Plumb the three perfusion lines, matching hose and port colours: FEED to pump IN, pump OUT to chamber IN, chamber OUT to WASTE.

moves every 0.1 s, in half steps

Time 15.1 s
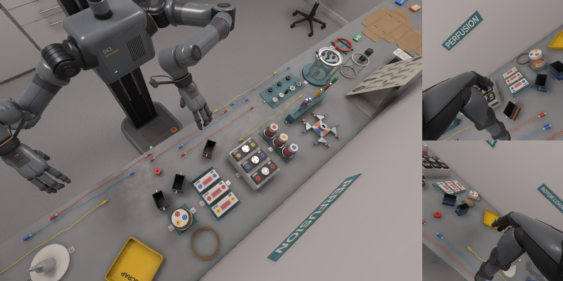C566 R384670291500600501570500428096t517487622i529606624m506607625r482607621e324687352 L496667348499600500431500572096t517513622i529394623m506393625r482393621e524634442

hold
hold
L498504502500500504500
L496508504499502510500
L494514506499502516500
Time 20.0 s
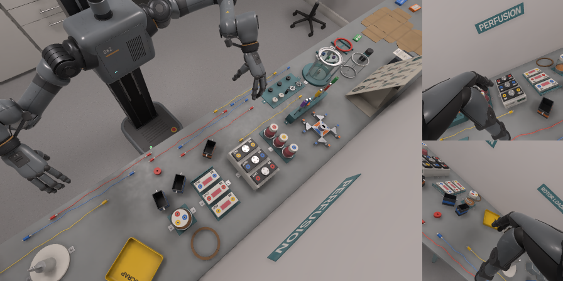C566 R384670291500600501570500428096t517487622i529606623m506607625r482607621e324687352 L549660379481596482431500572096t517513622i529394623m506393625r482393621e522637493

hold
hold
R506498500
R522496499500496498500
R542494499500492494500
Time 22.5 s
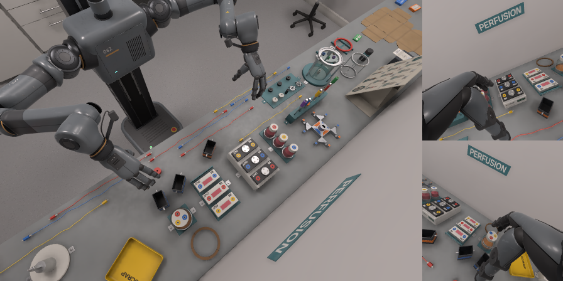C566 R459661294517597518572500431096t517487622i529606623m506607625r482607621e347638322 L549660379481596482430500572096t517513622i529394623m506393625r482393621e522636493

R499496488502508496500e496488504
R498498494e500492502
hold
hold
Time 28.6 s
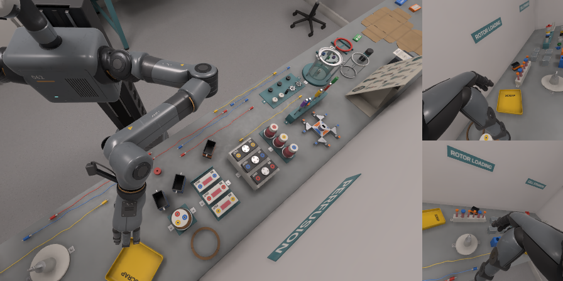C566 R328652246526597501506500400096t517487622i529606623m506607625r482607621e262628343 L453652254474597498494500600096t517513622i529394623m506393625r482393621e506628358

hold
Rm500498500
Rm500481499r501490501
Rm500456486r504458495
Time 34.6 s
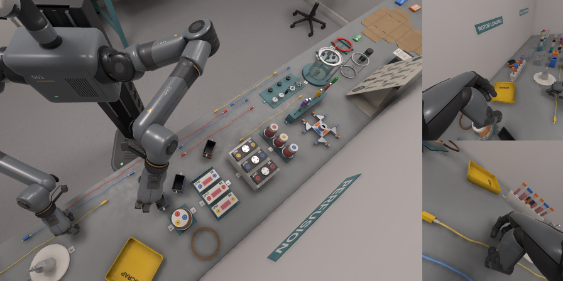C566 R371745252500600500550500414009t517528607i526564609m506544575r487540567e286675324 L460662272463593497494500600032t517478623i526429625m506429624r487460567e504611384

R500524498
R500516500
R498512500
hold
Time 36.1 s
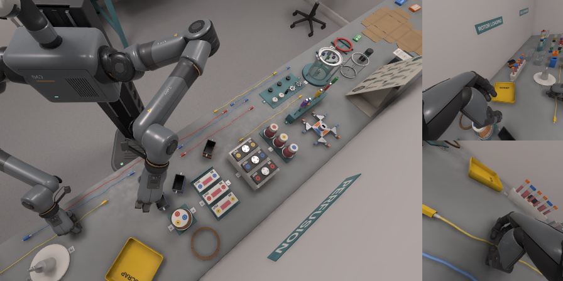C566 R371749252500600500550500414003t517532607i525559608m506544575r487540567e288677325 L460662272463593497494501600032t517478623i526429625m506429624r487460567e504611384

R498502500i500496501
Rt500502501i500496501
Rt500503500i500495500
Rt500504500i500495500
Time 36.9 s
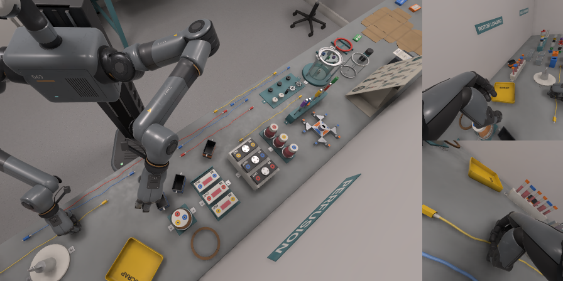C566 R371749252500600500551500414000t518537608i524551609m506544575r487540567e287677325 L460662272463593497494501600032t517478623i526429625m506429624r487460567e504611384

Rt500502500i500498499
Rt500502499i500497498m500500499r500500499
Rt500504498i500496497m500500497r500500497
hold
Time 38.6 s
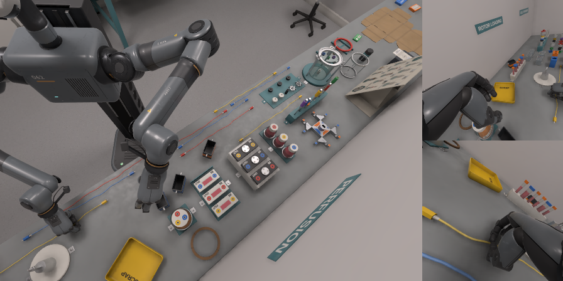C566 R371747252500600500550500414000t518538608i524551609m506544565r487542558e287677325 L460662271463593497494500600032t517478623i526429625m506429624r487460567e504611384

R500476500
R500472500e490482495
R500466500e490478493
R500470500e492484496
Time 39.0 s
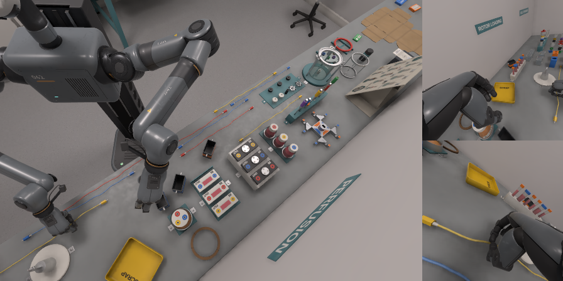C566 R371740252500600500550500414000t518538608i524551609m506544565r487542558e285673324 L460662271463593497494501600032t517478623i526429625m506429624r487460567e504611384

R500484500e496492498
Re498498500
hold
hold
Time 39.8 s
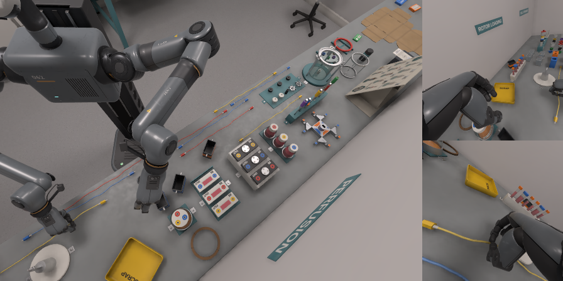C566 R371738252500600500550500414000t518538608i524551609m506544565r487542558e285672323 L459661271463593497494501600032t517478623i526429625m506429624r487460567e505611383

R500472500 L494488492
R500458500 L491484489502500498500
R500446502 L487480485
R500432500 L485474483500500498500
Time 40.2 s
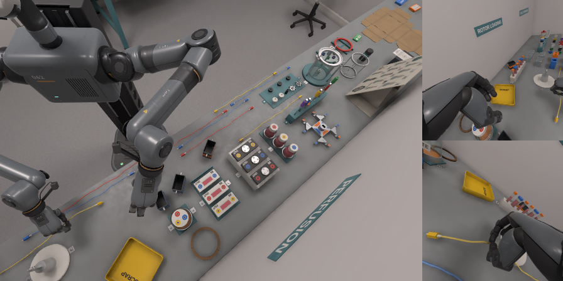C566 R371728252500600500550500414000t518538608i524551609m506544565r487542558e283668323 L457657268464593498494500600032t517478623i526429625m506429624r487460567e506615379

R498420500500502500500e487458491 L483470485
R500410502e487452491 L479470489500500498500
R500404504e489452491 L477470491
R500398502e490452491 L476470493500500498500
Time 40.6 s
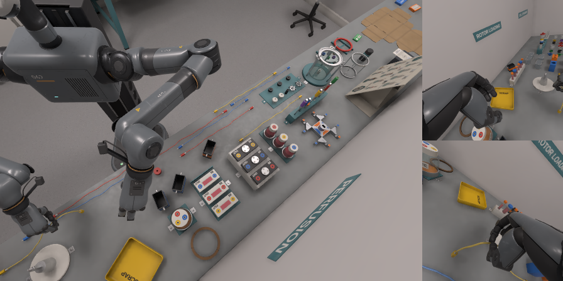C566 R370707252500600500550500413000t518538608i524551609m506544565r487542558e280658321 L452651266465594498494500600032t517478623i526429625m506429624r487460567e507619373

R500396502e492452492 L474470496500500496500
R500396502e494450492 L472468500
R500396502e494450494 L472468504500502498500
R498394502 L472470506500502498500
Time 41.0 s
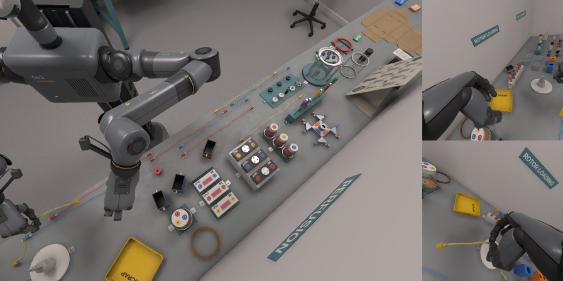C566 R370684253500600500550500413000t518538608i524551609m506544565r487542558e279647319 L446644266467594499494500600032t517478623i526429625m506429624r487460567e507621368

R500394502 L471472508500500498500
R500394500500502498500 L473472508
R500396500500506498500 L475474509500500498500
R500396500500510500500 L479478509
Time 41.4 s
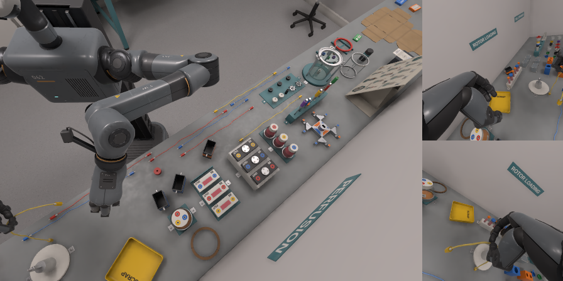C566 R370661253501600500547499412000t518537608i524551609m506544565r487542558e280638317 L441638268468595499494500600032t517478623i526429625m506429624r487460567e507622364

R502396500500516500500 L482482507
R502398500500520500500e527448484 L488486505
R502398498500524500500e527446486 L492490504500500498500
R502400498500528500500 L494494502
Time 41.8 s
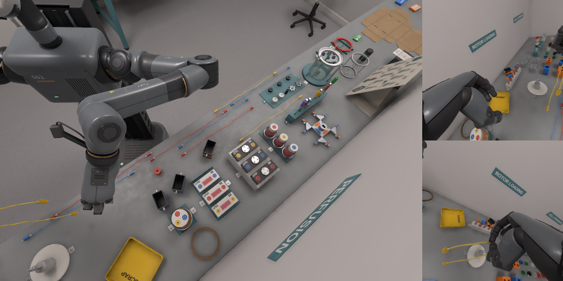C566 R370638252501600500532499405000t518537608i524551609m506544565r487542558e285627314 L438635269469595499494500600032t517478623i526429625m506429624r487460567e506622361

R504406498500532500500
R504414498500530500500
R502426498500526500500
R502440498500520500500
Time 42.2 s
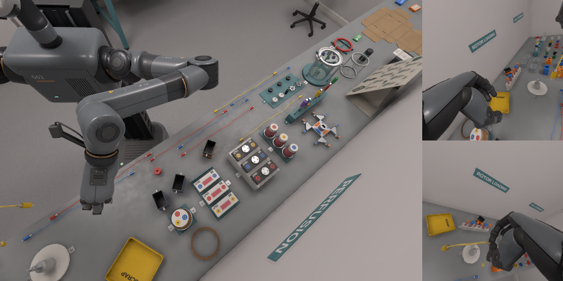C566 R371620252501600500511500401000t518538608i524551609m506544565r487542558e294617310 L438635269469595499494499600032t517478623i526429625m506429624r487460567e506622361

R502454498500516500500
R500468500500512500500
R500480500500506500500
L500500502
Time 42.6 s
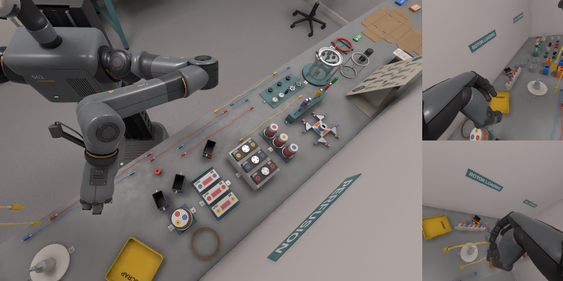C566 R371614252501600500504500400000t518537608i524551609m506544565r487542558e298613309 L438635269469595499494499600032t517478623i526429625m506429624r487460567e506622361

hold
hold
hold
hold
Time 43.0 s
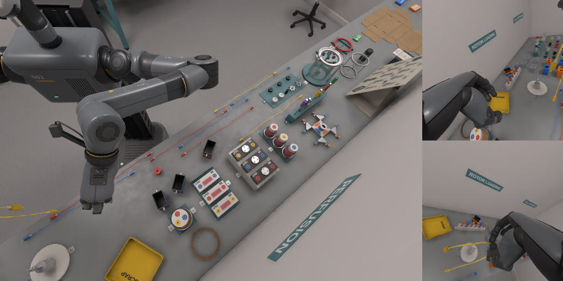C566 R371614252501600500504500400000t518537608i524551609m506544565r487542558e298613309 L438635269469595499494499600032t517478623i526429625m506429624r487460567e506622361

hold
hold
hold
R500498500500502500500
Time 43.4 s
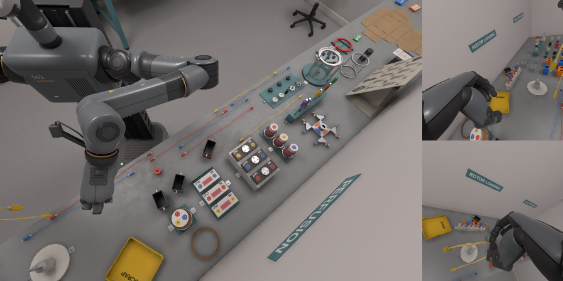C566 R371614251501600500504500400000t518537608i524551609m506544565r487542558e298613309 L438635269469595499494499600032t517478623i526429625m506429624r487460567e506622361

hold
R500500500
hold
hold
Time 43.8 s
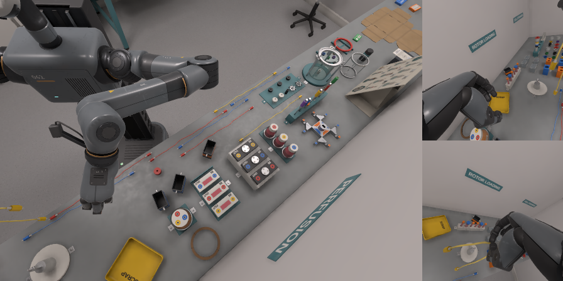C566 R371614251501600500503500400000t518537608i524551609m506544565r487542558e299613309 L438635269469595499494499600032t517478623i526429625m506429624r487460567e506622361

hold
hold
B499500498
B495500491
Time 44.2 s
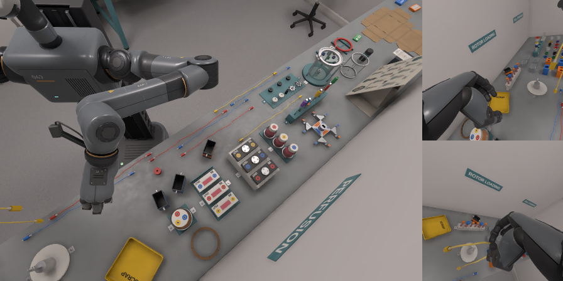C566 R371614252501600500503500400000t518537608i524551609m506544565r487542558e299613310 L438635269469595499494499600032t517478623i526429625m506429624r487460567e506622361

B488500479
R496498506 L496496504 B480501464
B474501451
L494496508 B469502442
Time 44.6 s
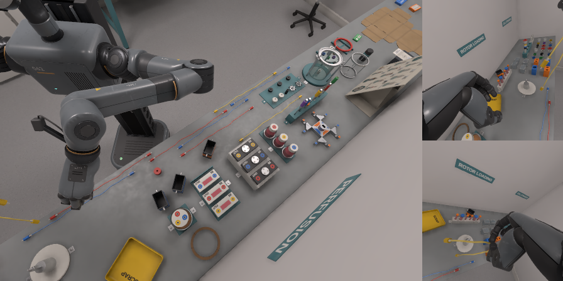C566 R355614263500600500492500400000t518537608i524551609m506544565r487542558e291613325 L423635273469595502505499600032t517478623i526429625m506429624r487460567e502622357

R496498504 L496498504 B464502435
R500498502 L500500500 B460503429
B457503425
B456504422
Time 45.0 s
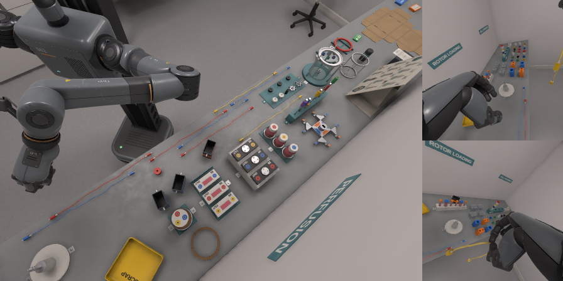C566 R327614290501600500471500404000t518537608i524551609m506544565r487542558e278613363 L396635285471595509526499596032t517478623i526429625m506429624r487460567e492623350

R500498504 L500498504 B456504422
L500500502500502500500 B457504425
B459503431
L504500498 B463503438
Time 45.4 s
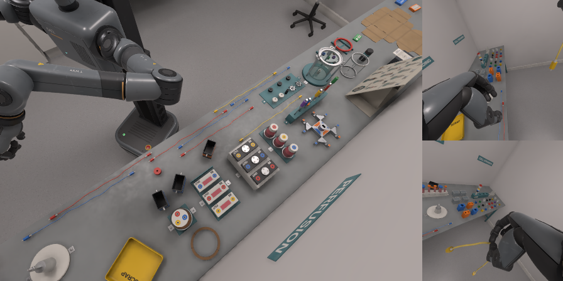C566 R304614325501600499450500414000t518537608i524551609m506544565r487542558e274613407 L370635304474595515549499587032t517478623i526429625m506429624r487460567e478623345

B467503445
B472502454
L500502498 B478502466
R500502494 B485501477
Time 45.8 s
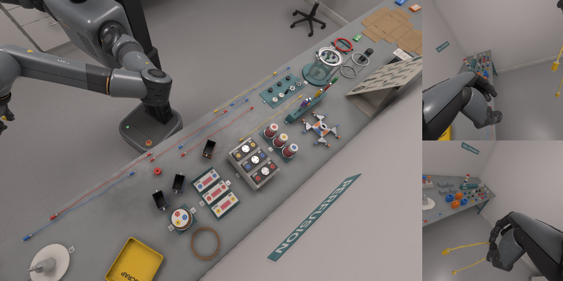C566 R296614347501600499438500421000t518537608i524551609m506544565r487542558e277613436 L358635318476595519560499580032t517478623i526429625m506429624r487460567e470622344

R502502492 L502502494 B492501488
R504502492 L502502492500498502500 B497501499
B496501510
R500500498 B491501521
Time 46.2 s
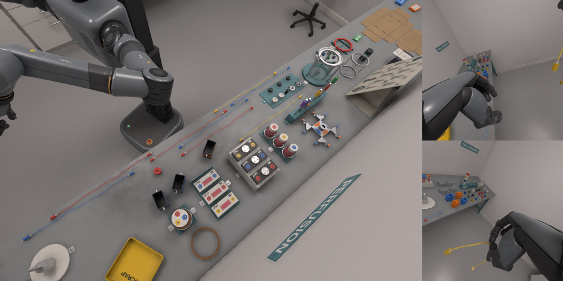C566 R298615347501600500439500421000t518537608i524551609m506544565r487542558e278613439 L361636318475595518559500581032t517478623i526429625m506429624r487460567e471622346

L504498504 B486501534
R508494506 L510496507500500500500 B481500546
R510496503500498502500 B477500557
B474499566
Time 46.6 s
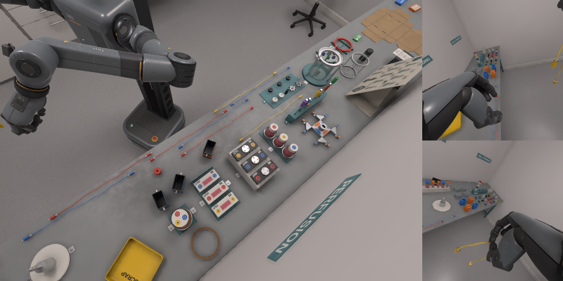C566 R318614343500600500450500413000t518537608i524551609m506544565r487542558e285613432 L384635322473595515548500588032t517478623i526429625m506429624r487460567e487622362

L502500500 B471499575
B468498581
R502498504 L502498504 B467498584
B466497585
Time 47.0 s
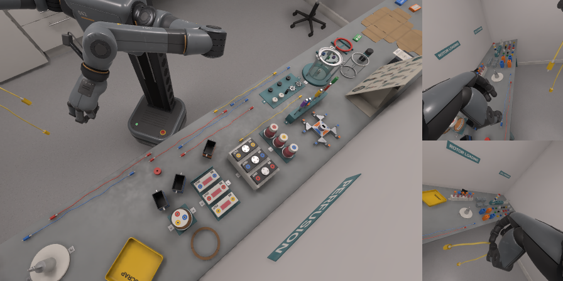C566 R352614339500600500471500404000t518537608i524551609m506544565r487542558e300613419 L421635334470595509527500596032t517478623i526429625m506429624r487460567e512622395

B466497584
B467497581
B469497576
B471497570
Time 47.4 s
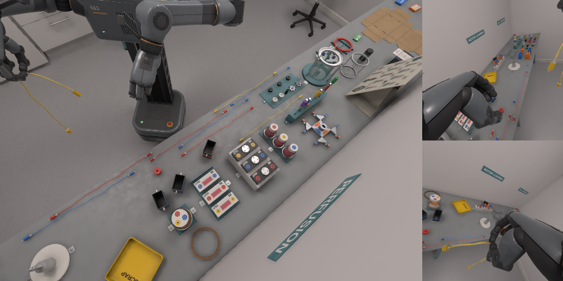C566 R388614344500600500494500400000t518537608i524551609m506544565r487542558e318613409 L456635355469595501504500600032t517478623i526429625m506429624r487460567e530622436

B474498562
B477498553
R496500498 L496500498 B481498543
B486499532
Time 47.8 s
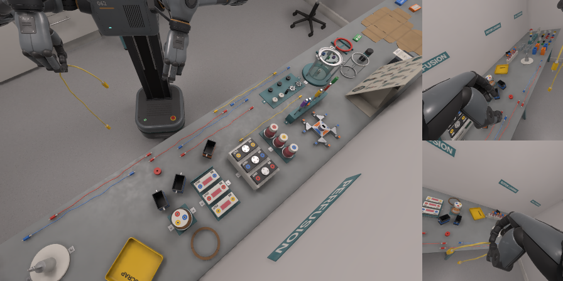C566 R410614352500600500510500400000t518537608i524551609m506544565r487542558e332613405 L475635374469595496488500599032t517478623i526429625m506429624r487460567e537622467

R494500496 L496500496 B491499518
B496499508
R494504496500502498500 L494502494 B504499508
B516499520
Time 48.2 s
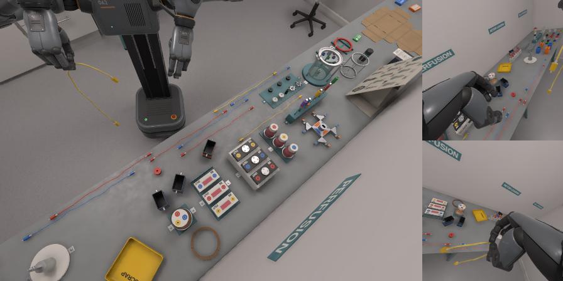C566 R414614353501600499512499401000t518537608i524551609m506544565r487542558e336613404 L478635376469595495485500599032t517478623i526429625m506429624r487460567e538622474

R502502494 L502502496 B528500540
B537501557
R515504491502498502500 L512506493 B543502566
B545502566
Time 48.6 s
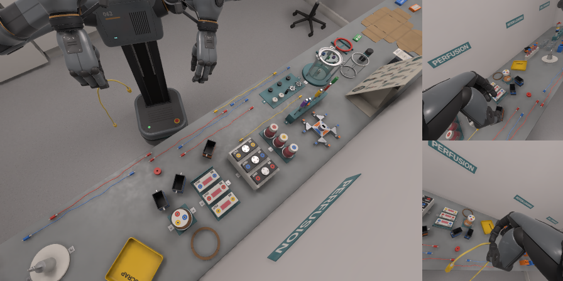C566 R443614337501600500529500404000t518537608i524551609m506544565r487542558e354613379 L502635372470595491468499595032t517478623i526429625m506429624r487460567e543622478

B543502563
B536501554
B526501540
B514500523
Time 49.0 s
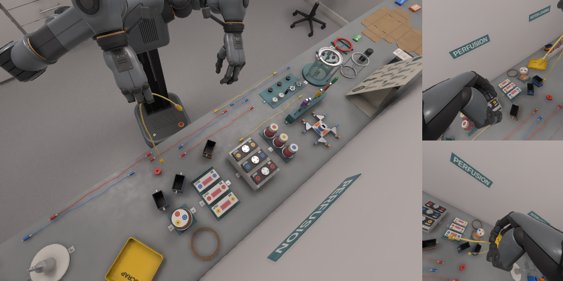C566 R469614329500600500543500410000t518537608i524551609m506544565r487542558e377613356 L523636372472595487455499589032t517478623i526429625m506429624r487460567e548622484

R494496508 L494496506
R490496507 B501500499
B501500499
B503500502
